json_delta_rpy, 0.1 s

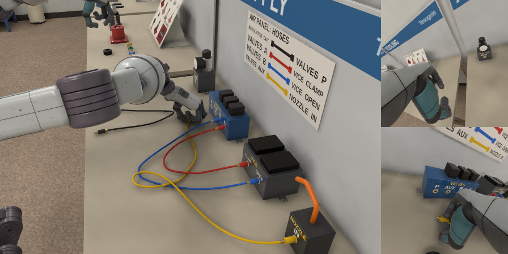R 911 -43 0, 12 12 -99, 74 -67 1, 3, tips 24 40 133, 27 72 136, 9 54 93. L 677 377 282, 0 0 -100, -90 -44 0, 13, tips 24 -35 133, 26 -82 135, 8 -54 93. Base. Camera 515 -1001 678, 31 77 -56, 92 -38 -1

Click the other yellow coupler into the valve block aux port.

{"right": {"position": {"x": 0.0, "y": 0.0, "z": -0.4}, "grip": 0.01, "thumb": {"thumb_x": 0.0, "thumb_y": 1.4, "thumb_z": -0.9}, "index": {"index_x": 0.5, "index_y": -0.6, "index_z": -1.3}, "middle": {"middle_x": 0.0, "middle_y": 0.0, "middle_z": -1.1}}}
